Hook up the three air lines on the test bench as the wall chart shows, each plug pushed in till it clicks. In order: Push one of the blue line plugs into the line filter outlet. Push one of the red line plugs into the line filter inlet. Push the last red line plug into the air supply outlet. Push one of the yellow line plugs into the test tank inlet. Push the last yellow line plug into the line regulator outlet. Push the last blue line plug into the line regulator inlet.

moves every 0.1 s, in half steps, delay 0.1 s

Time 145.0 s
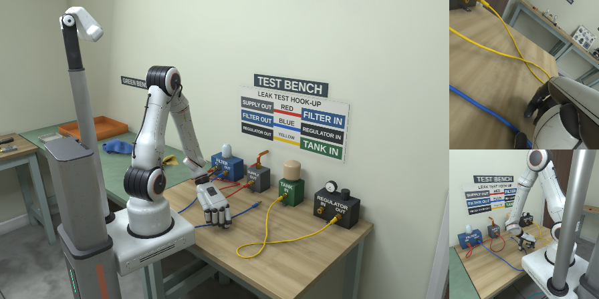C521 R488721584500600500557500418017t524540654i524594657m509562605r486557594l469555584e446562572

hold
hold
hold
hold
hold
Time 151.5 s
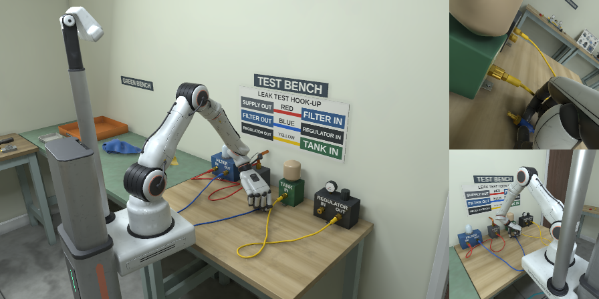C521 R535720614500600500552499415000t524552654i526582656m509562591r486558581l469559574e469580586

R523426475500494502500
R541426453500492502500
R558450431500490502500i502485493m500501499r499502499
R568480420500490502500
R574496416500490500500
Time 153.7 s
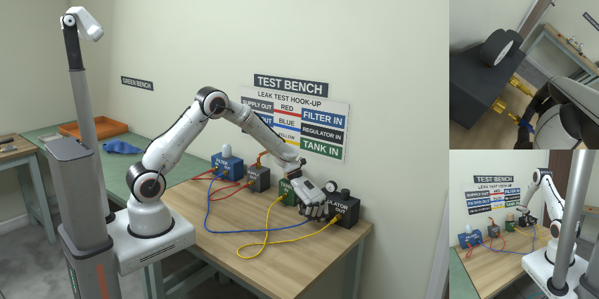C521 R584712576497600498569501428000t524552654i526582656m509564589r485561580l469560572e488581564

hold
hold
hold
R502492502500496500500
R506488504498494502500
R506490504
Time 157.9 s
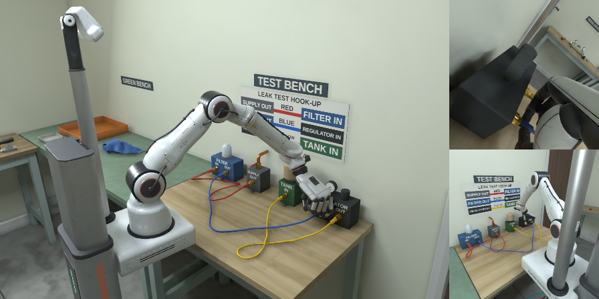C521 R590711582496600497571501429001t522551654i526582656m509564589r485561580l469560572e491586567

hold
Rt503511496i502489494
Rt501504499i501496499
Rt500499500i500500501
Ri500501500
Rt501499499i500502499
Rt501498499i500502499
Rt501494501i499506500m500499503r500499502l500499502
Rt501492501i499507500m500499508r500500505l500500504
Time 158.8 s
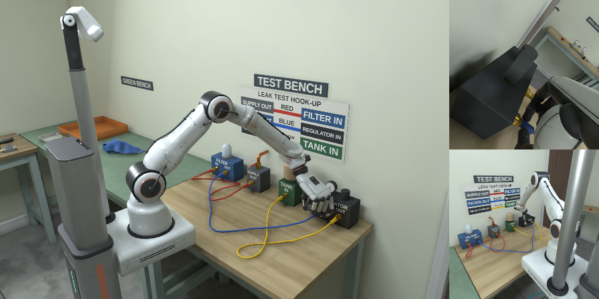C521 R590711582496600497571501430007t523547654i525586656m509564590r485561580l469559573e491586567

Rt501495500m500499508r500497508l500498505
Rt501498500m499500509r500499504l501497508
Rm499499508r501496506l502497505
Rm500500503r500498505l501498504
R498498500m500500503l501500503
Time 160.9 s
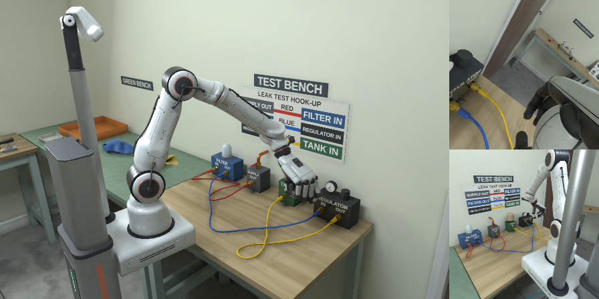C521 R566680559497600498571501430014t524542655i525592656m509562605r486557594l469556585e463561550

R447464447
R461474461
R471482471
R484490486
hold
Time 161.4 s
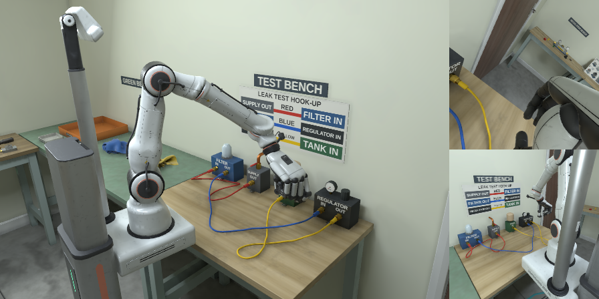C521 R555673548496600498571501430014t524542655i525592656m509562605r486557594l469556585e447555542

hold
hold
R497508524
R495518550
R492526576
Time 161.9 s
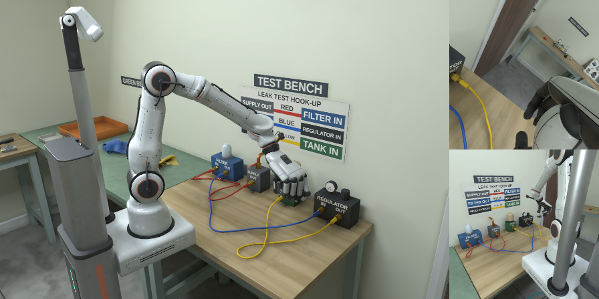C521 R555674553496600497571501430014t524542655i525592656m509562605r486557594l469556585e449556544

R492532588
R490536594
R490534594502502498500
R490532594
R490534596
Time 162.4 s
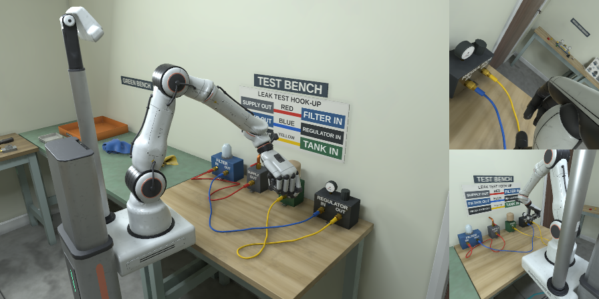C521 R553683578497600496570500429014t524542655i525592656m509562605r486557594l469556585e457560555

R490536594
R492534592
R496536592
R500538588
R506540576504500498500
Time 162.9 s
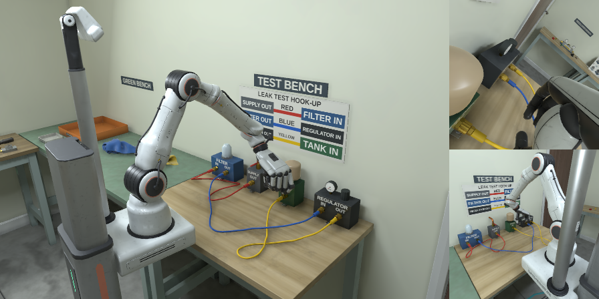C521 R551694603497600496570500429014t524542655i525592656m509562605r486557594l469556585e465568570

R513536558
R517528538
R517520522
R512510508
hold
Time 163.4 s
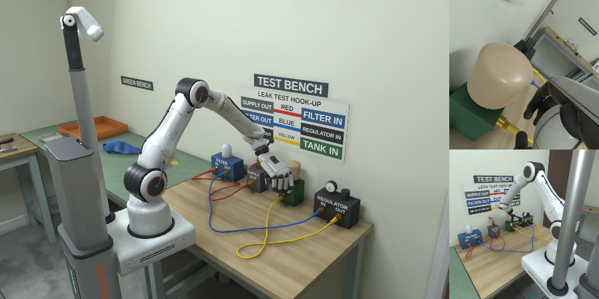C521 R555701614497600497570500428014t524542655i525592656m509562605r486557594l469556585e471576578

R500498496
hold
R500498498500500500500
hold
R500506498
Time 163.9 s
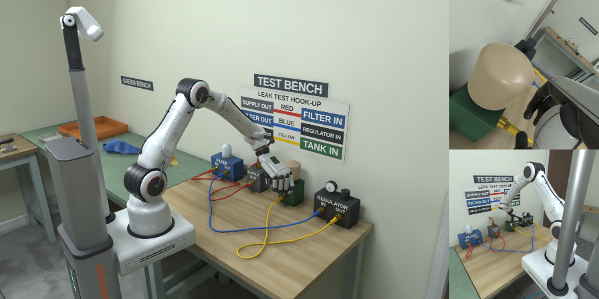C521 R555701614497600498570500429014t524542655i525592656m509562605r486557594l469556585e471575578

R500520500
R500532500
R500536500
R500534500
R502526500
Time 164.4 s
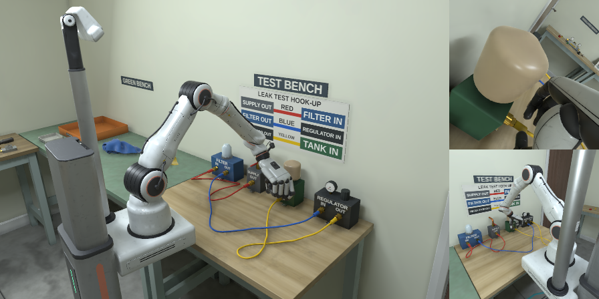C521 R556709614497600497570500429014t524542655i525592656m509562605r486557594l469556585e474579581

R500514498
R500504498
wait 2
R498498498t500505500i500495500
hold
Ri500495500
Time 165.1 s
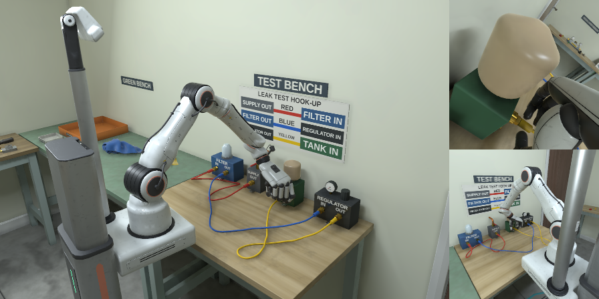C521 R556711614497600498570500429010t524544655i525589657m509562605r486557594l469556585e474580581

Rt500502500i501495500
Rt500502500i501495500
Rt500502500i501495500
Rt500503500i500495500
Rt500504500i500500499
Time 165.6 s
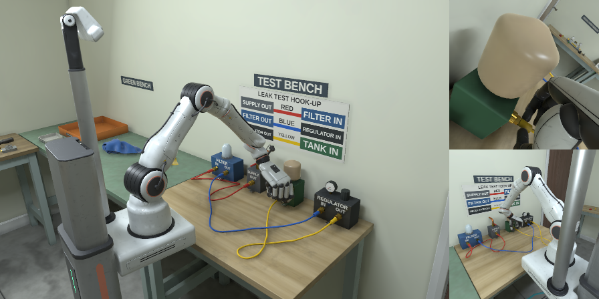C521 R556711614498600498570500429002t524549655i526582658m509562605r486557594l469556585e474580581

Rt500502499i500497498
Rt501507496i501491495m500500497r500500497l501500497
Rt502513493i503485492m500499495r500500496l501501496
Rt502514493i503484492r500500496
Rt502515493i503484492m500500495r500500496l501501496
Rm500500495r500500496
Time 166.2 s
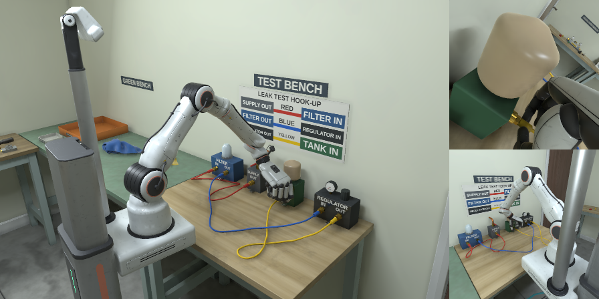C521 R556711614497600498570500429000t525550654i526581656m509561601r486557589l470557581e474580581

Rm500500496r500501496l501501497
Rm500500496r500501496l500501497
Rm500500496r500501496l500501497
R500496500m500500496r500501496l500501497
R502494502m500501496l500501497
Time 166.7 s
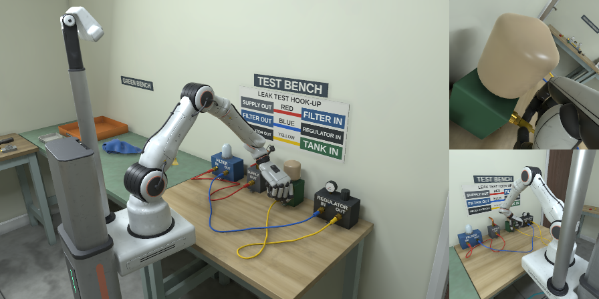C521 R556711614497600498570500429000t524550654i526581656m509561592r486558582l470559575e474580581

R504494502r499502498l500501497
R508498502
R508500504m500502499r499502499
R504498508
R504496510
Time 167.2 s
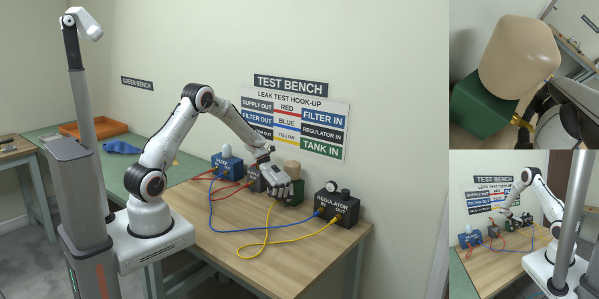C521 R556711615497600498570500428001t523551654i526581657m509564589r486561580l469560572e475581582

R508492508
R510494508
R512496506
R508498504
R504498502
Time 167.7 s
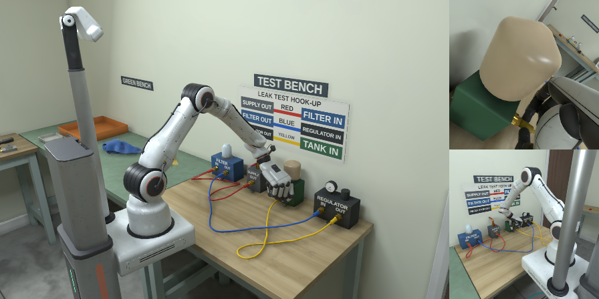C521 R557711615498600498570500428001t522550654i526580656m509564589r485561580l469560572e475581582

R498496500
R496498498
hold
R500498500
R502498502
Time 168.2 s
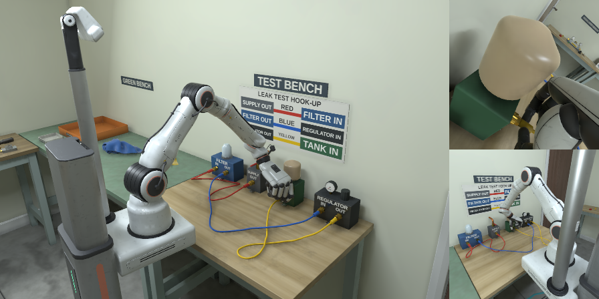C521 R556711615498600498570500429001t523550654i526580656m509564589r485561580l469560572e474581581

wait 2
Rt502508496i501492496
Rt501500500i500499500
Rt500499500i500501500
Rt500499500i500501500
R500498500t500498499i500502499
Rt501497499i500502499
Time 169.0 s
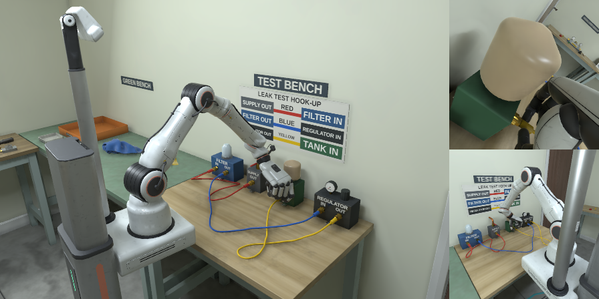C521 R557711615498600498570500429004t522548654i525583657m509564589r485561580l469560572e475581582

Rt501492500i499509499m500498506r500499502l501498504
Rt501495501i499508500m500497510r500497509l500498504
Ri499505500m500498511r500499507l501497508
Rt501500500m500500509r500499503l500499505
Rr500500503l500500504
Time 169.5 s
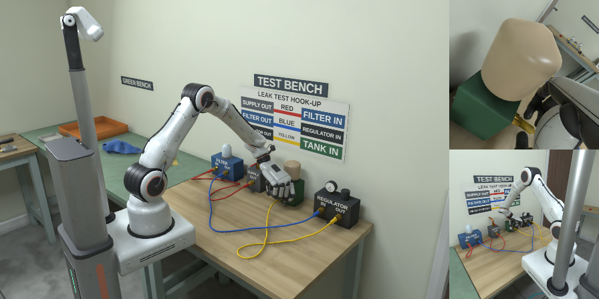C521 R557711615498600498570500429013t523542654i524592656m509561600r486559587l469556579e475581582

Rm500500503l500500502
Rm500500502r500500503l501500502
Rr500500503l501500502
Rr500500503l501500502
hold
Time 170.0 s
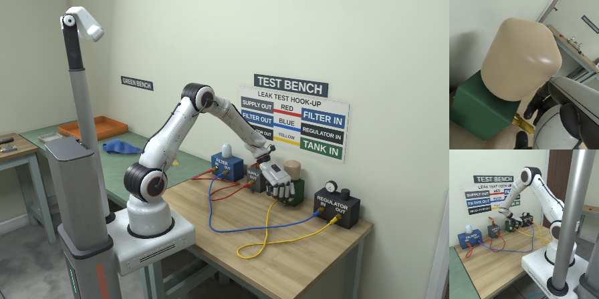C521 R557711615498600498570500429013t524542654i524592656m509561605r486558592l469557583e475581582

Rr500499502l501499501
R500498496
hold
hold
hold
R496472498
